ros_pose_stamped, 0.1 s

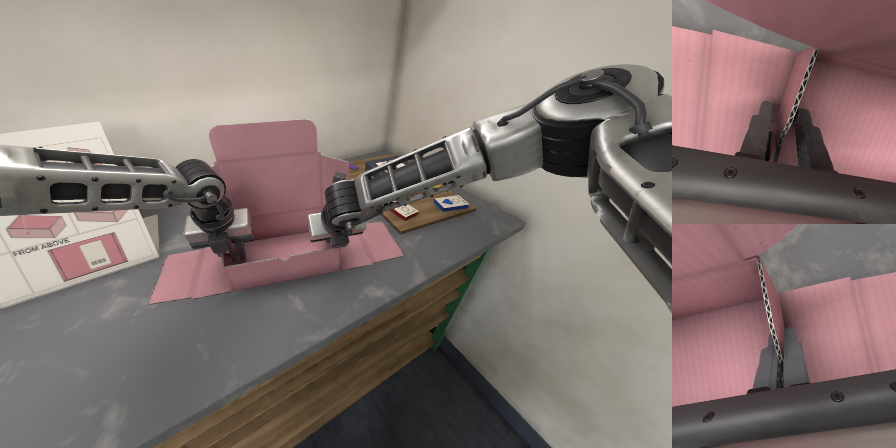R 558 -91 822, 56 3 -83, 5 -100 0, 3. L 543 129 820, 21 1 -98, 5 -100 0, 24. Base. Head -11 39. Camera 122 -17 1217, 76 -15 -63, -20 -98 0
right_pose: {position: {x: 0.5577, y: -0.0914, z: 0.8220}, orientation: {x: -0.956, y: -0.024, z: -0.292, w: 0.009}}
right_gripper: {position: 0.0025}
left_pose: {position: {x: 0.5431, y: 0.1287, z: 0.8196}, orientation: {x: -0.994, y: -0.024, z: -0.105, w: 0.004}}
left_gripper: {position: 0.0243}
base: {forward: 0.0000, left: 0.0000, turn_left: 0.000}
head: {pan: -0.200, tilt: 0.680}

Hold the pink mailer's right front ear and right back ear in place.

right_pose: {position: {x: 0.5595, y: -0.0924, z: 0.8068}, orientation: {x: -0.954, y: -0.024, z: -0.299, w: 0.007}}
right_gripper: {position: 0.0000}
left_pose: {position: {x: 0.5437, y: 0.1275, z: 0.8486}, orientation: {x: -0.994, y: -0.024, z: -0.109, w: 0.003}}
head: {pan: -0.198, tilt: 0.680}
